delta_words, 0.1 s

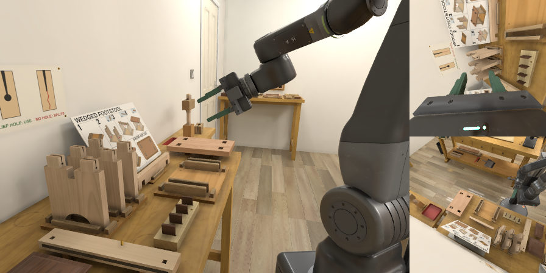R 6 119 719, -86 49 15, 47 87 -17, 51. Base. Camera 441, 0 27 96, 100 -1 0

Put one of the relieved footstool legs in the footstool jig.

R left 24 down 6 away 3 tipaway 6 ccw 6 tipright 3
